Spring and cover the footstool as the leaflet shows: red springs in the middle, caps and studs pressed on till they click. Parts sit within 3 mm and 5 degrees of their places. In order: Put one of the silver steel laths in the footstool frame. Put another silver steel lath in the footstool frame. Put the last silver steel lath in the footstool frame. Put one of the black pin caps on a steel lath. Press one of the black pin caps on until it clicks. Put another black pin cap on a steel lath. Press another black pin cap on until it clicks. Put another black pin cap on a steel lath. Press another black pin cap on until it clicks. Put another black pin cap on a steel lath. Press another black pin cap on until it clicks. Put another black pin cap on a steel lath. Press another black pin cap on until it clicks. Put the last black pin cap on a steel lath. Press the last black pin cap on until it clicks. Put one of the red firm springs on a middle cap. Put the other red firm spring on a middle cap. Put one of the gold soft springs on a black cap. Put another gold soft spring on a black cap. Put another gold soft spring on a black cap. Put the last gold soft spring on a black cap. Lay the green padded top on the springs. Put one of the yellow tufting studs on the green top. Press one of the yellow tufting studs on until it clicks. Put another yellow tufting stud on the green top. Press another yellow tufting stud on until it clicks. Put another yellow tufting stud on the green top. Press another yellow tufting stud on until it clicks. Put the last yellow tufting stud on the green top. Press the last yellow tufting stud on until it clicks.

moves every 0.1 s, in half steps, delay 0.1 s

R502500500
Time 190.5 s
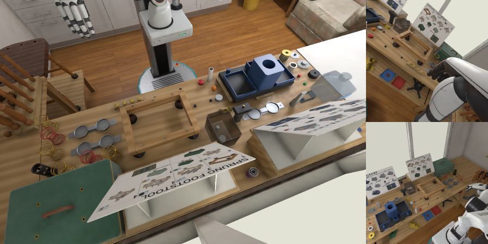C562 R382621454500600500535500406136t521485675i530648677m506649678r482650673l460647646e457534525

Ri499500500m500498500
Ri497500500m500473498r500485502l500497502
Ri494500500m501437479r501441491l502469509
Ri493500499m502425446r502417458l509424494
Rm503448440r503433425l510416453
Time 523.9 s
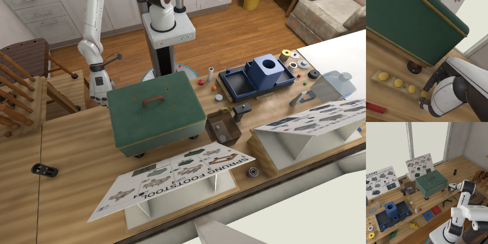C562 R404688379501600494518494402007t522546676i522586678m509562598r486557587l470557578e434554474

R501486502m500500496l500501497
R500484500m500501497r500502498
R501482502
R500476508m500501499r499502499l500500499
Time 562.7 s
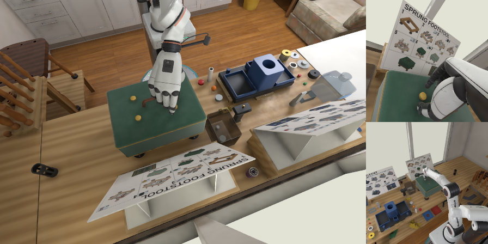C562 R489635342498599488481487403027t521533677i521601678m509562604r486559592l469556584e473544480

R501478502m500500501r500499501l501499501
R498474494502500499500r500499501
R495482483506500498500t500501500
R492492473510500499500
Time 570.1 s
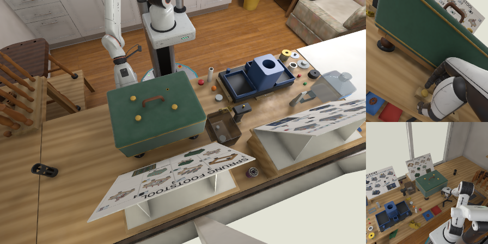C562 R434689390505599488532487406023t522535676i522598678m509562606r486557594l470555585e444546481

R501498498t500504500i500494500
R503498495t500503500i500495500
Rt500503500
R502498499t500499500
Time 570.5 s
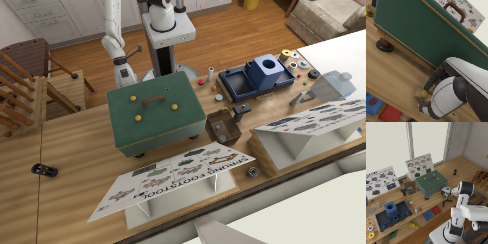C562 R434689389505599488532487406015t522540676i522592678m509562606r486557594l470555585e444547480

Rt500503500i500495499m500500498r500500498l500500499
Rt500501500i500497500m499500500r500500499l500501500
Rt499504500i500495500l500500501
Rt499504500i500496500m500500501r500500501l500500501
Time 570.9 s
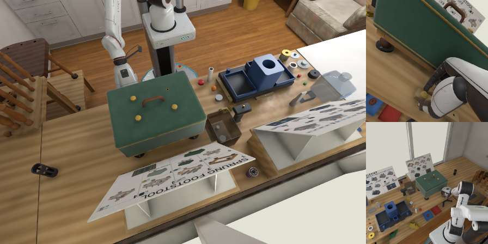C562 R434689389505599488532487406012t522542676i522588678m509562605r486557593l470556584e444547480

Ri500494500
Rt500504500i500500499
Rt501502499i501496498m500500499r500500499l501500499
Rt501505499i501493498m500500496r500500496l501500496
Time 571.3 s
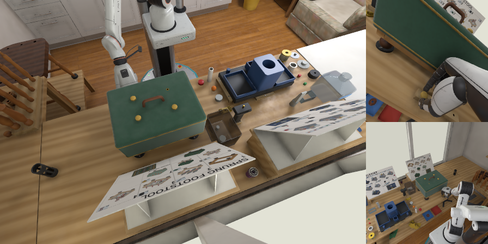C562 R434689389505599488532487406008t521545677i522586678m509562606r486557594l470556585e444547480

Rm500499495
Rt500505499m500500495r500500496l501501496
R501498502m500500495r500500496l501501496
R501496502m500500496r500500496
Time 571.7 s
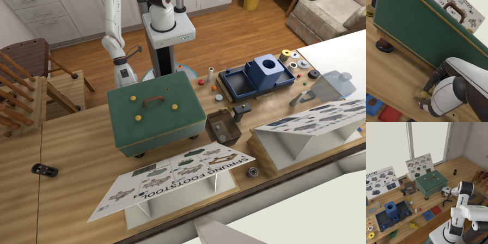C562 R434689389505599488532487406007t521545677i522585678m509562600r486557589l470556580e444547480

R501494502m500500496r500501496l500501497
R501492502m500500496r500501496l500501497
R501488502m500500496l500501497
R501484502m500501496r499502498l500501498
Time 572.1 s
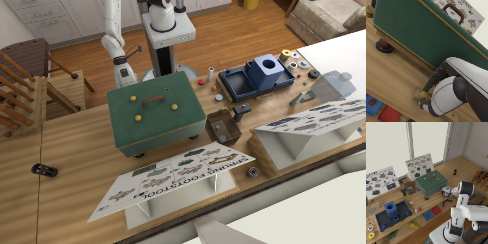C562 R434688389505599488532487406008t521545677i522585678m509562595r486558584l470558576e444546481

R501482502
R499478504
R497474509r500501499
R496466514
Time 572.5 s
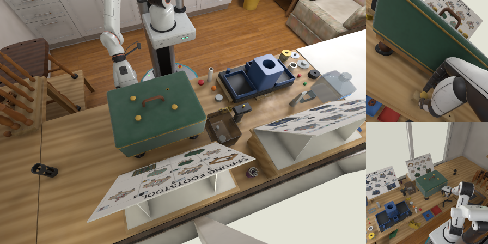C562 R434684390505599488532487406008t521544677i522585678m509563592r486559582l469559575e446545483

R495460518
R494446516500494500500
R498430507500486500500
R500414500500478500500
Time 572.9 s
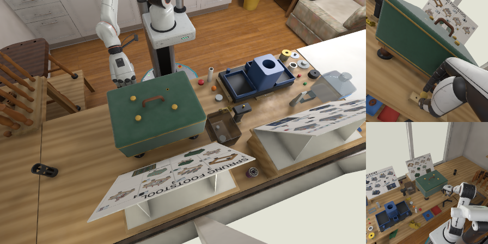C562 R433673393505599487535486407008t521544677i522584678m509563592r486560582l469559574e449541491

R500402500502472499500
R498394501504470499500
R498392501503470497500
R503392497501470498500
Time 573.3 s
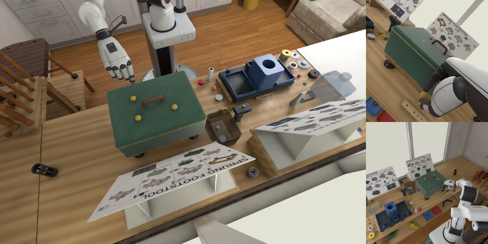C562 R433654393506599488551487415008t521544677i522584678m509563592r486560582l469559574e452538499

R508394493502470499500
R519394486504468499500
R535402477503470497500
R555422467501470498500
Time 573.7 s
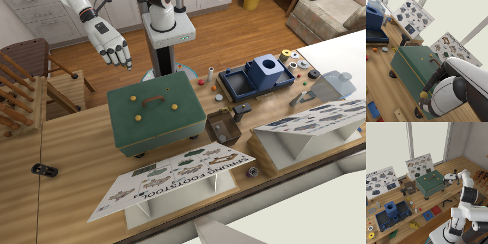C562 R436628392508599491571487431008t521544677i522584678m509563592r486560582l469559574e454537501

R575450457501470498500
R589478449501468498500
R593504447501468498500
R593522447501470498500
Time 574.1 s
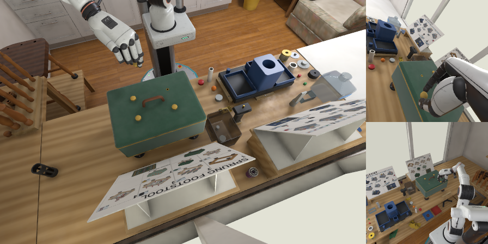C562 R452620382510599494585488449008t521544677i522584678m509563592r486560582l469559574e454539493

R591532448499470498500
R586534452498472499500
R583534455497474497500
R568532463497478497500
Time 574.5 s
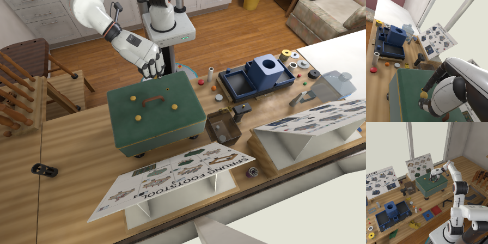C562 R471626371511599497594489468008t521544677i522584678m509563592r486560582l469559574e455545478

R552532472499482498500
R533522484498488499500
R513508496
R502498501
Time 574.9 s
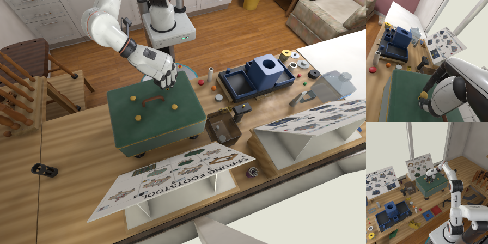C562 R481632366511599499597489480008t521544677i522584678m509563592r486560582l469559574e457552468

R501496502499500498500
hold
hold
R499502502
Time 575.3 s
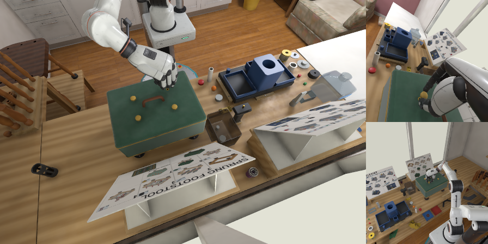C562 R482632365512599498597488480008t521544677i522584678m509563592r486560582l469559574e457552468

R496504501t501506498i501495499
R498506501
R499506502
R501506504
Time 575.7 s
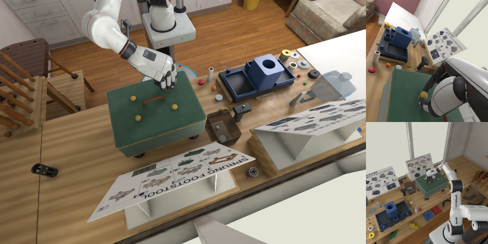C562 R481633365513599498597487480008t521545676i523585679m509563592r486560582l469559574e457552467

R501504502
R501504502
R499506502
hold
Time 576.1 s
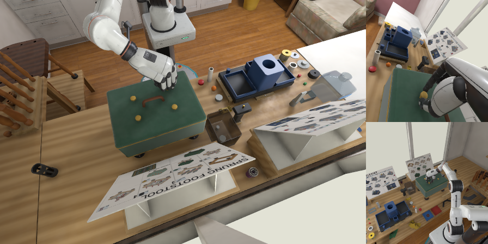C562 R481635365512599498597487480008t522545676i523585679m509563592r486560582l469559574e457552467

hold
R501498502
hold
Rt500504499i500496498
Rt500501500i500499500
Rt500499500i500501500
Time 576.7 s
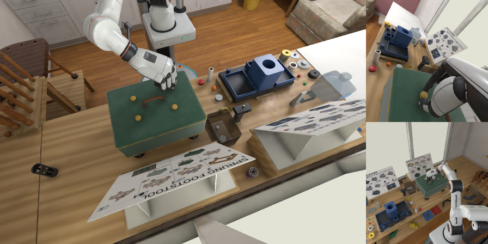C562 R481635365512599498597487480008t522545676i522585678m509563592r486560582l469559574e457552467

Rt500499500i500501500
Rt500498500i500502500
Rt500497500i500502500
Rt500493500i499507500m500500502r500499502l500499502
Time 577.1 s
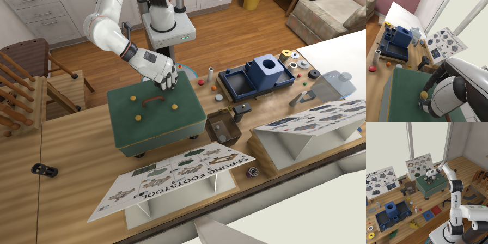C562 R481635365512599498597487480010t521544676i522587679m509563592r486560582l469559574e457552467

Rt500486500i499512499m500501505r500500504l500500504
Rt500484500m499501506r500499505l500500505
Rt500486501m499501506r500500505l500500504
Rm500497506r500501504l501497505
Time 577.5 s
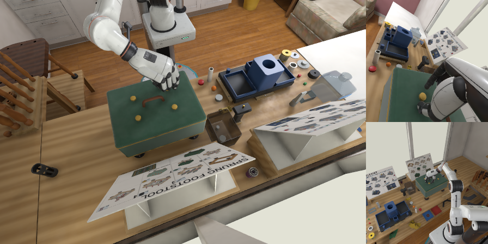C562 R481635365512599498597487480024t521535676i522596678m509564595r486559585l469558577e457552467

Rt500494500m500498506r500500503l501498504
Rt500496500m500499505r500500503l501498503
hold
R499500502t500498501r500499502
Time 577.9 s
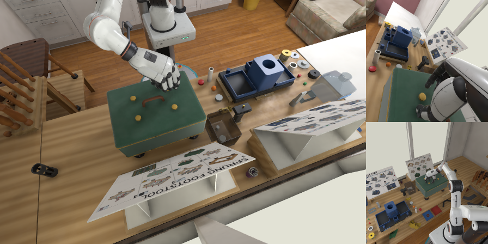C562 R481635365512599498597488480033t522526676i522600678m509561603r486559590l470556583e457552467

R499488502t500499501m500500501l500500501
R501478502
R518478499500500506500t500504500r500499501
R536488496502500514500t500507500
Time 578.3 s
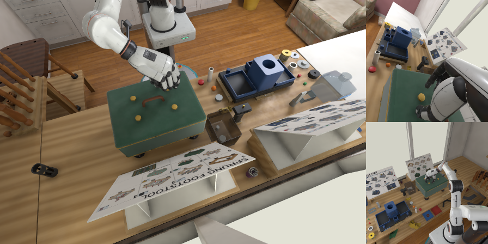C562 R481633365512599498597488480035t521525677i522600678m509561605r486558593l469555585e457552467

R546494493503500516500t500507500
R541498492502500514500
R524498497500500508500
R507498502499500502500
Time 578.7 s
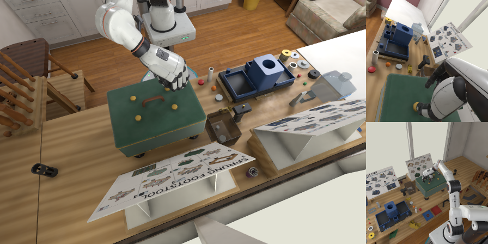C562 R489632363502600500598498480027t522532677i522600678m509561605r486557594l469555585e462552466

hold
hold
hold
hold
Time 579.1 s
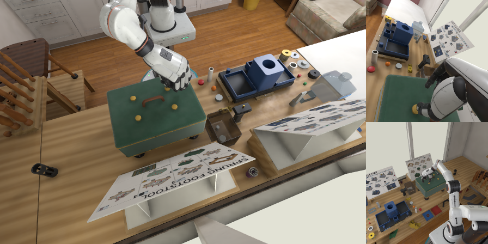C562 R490632363501600500598499480027t522533677i522600678m509561605r486557594l469555585e462552467

R499498502
R497498503
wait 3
R501502502
R502508501501500502500
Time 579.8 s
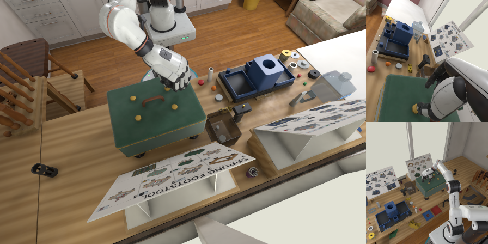C562 R490632364501600500598499480027t522533677i522600678m509561605r486557594l469555585e462552467

R502516501
R501518502
R499522502
R501522502t499500500
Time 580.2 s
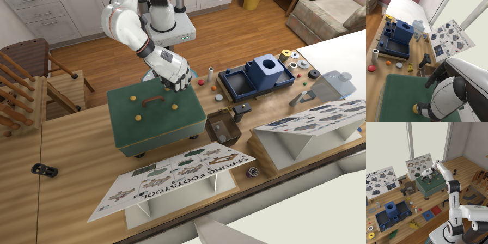C562 R490633363499600500598501480027t522533677i522600678m509561605r486557594l469555585e463552466

hold
hold
R499520502
hold
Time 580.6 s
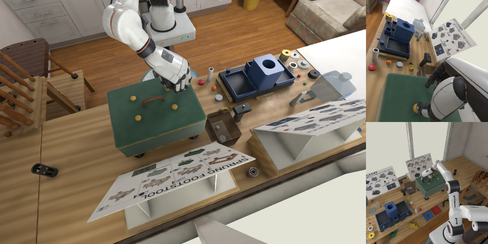C562 R490633364498600500598502480026t522534676i522600678m509561605r486557594l469555585e463552466

hold
R498488501t499499501
R499472504t499494501i500504500
R497450518t500489500i500510500
R492436536t500486499i499514500
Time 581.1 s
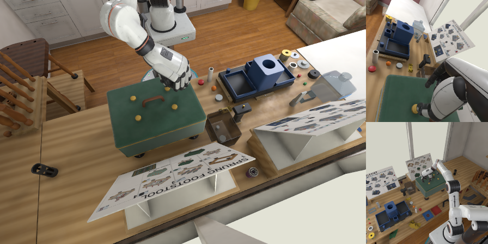C562 R490631364499600501598501480029t521532677i522601678m509561605r486557594l469555585e463552467

R487426556t501488499i500512500
R487426570i500507500
R487432575t500497500
R488440572
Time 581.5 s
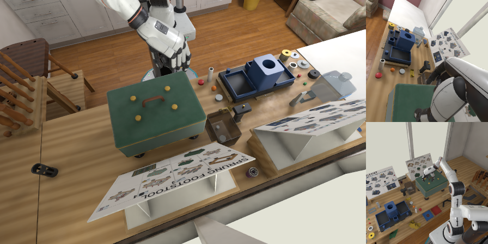C562 R488617374500600499598500480051t521517676i521616678m509562605r486557594l469555585e462544479

R490456559
R490466545
R495482525
hold
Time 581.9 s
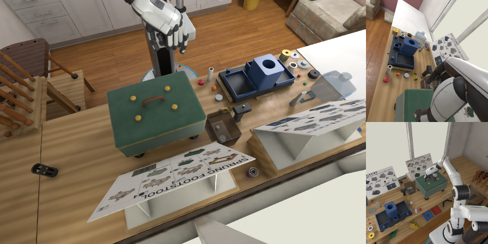C562 R485606388500600499598500480053t521515676i521617678m509562605r486557594l469555585e463539492

hold
hold
hold
hold
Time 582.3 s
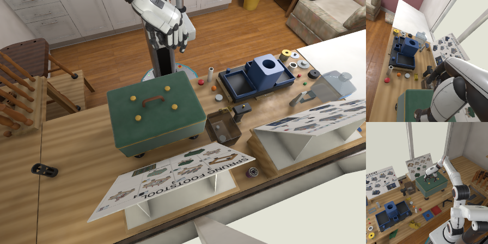C562 R485606388500600500598500480053t521516676i521617678m509562605r486557594l469555585e463539492

hold
hold
hold
hold
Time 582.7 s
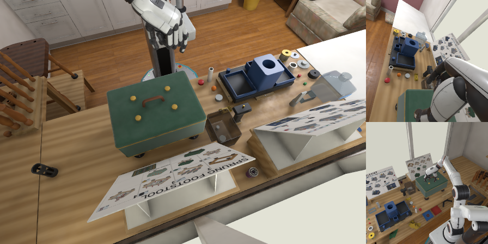C562 R485606388500600500598500480053t521516676i521617678m509562605r486557594l469555585e463539492

hold
hold
hold
hold
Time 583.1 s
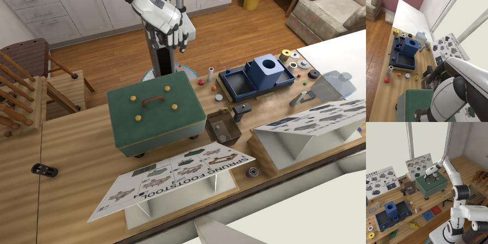C562 R485606388500600500598500480053t521516676i521617678m509562605r486557594l469555585e463539492

done
